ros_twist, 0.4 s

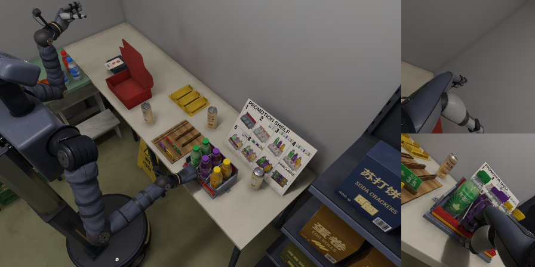R 422 -421 41, 36 -16 -92, 91 -15 38, 8, tips 15 31 125, 15 64 125, 6 44 74, -10 40 66, -21 39 60. L 543 334 607, 92 -40 5, -40 -92 -1, 96, tips 15 12 123, 21 -106 124, 4 -106 125, -13 -107 122, -28 -104 102. Base. Camera -69 -867 1272, 47 38 -80, 62 -78 -1

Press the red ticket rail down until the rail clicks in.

right_twist: {linear: {x: 0.002, y: -0.001, z: -0.017}, angular: {x: 0.00, y: 0.00, z: 0.00}}
right_gripper: {position: 0.008}
right_thumb: {thumb_x: 0.000, thumb_y: 0.000, thumb_z: 0.000}
right_index: {index_x: 0.000, index_y: 0.000, index_z: 0.000}
right_middle: {middle_x: 0.000, middle_y: 0.000, middle_z: 0.000}
right_ring: {ring_x: 0.000, ring_y: 0.000, ring_z: 0.000}
right_little: {little_x: 0.000, little_y: 0.000, little_z: 0.000}
left_twist: {linear: {x: 0.009, y: -0.005, z: 0.000}, angular: {x: 0.00, y: 0.01, z: 0.00}}
left_gripper: {position: 0.096}
left_thumb: {thumb_x: 0.000, thumb_y: 0.000, thumb_z: 0.000}
left_index: {index_x: 0.000, index_y: 0.000, index_z: 0.000}
left_middle: {middle_x: 0.000, middle_y: 0.000, middle_z: 0.000}
left_ring: {ring_x: 0.000, ring_y: 0.000, ring_z: 0.000}
left_little: {little_x: 0.000, little_y: 0.000, little_z: 0.000}
cmd_vel: {linear: {x: 0.000, y: 0.000}, angular: {z: 0.000}}
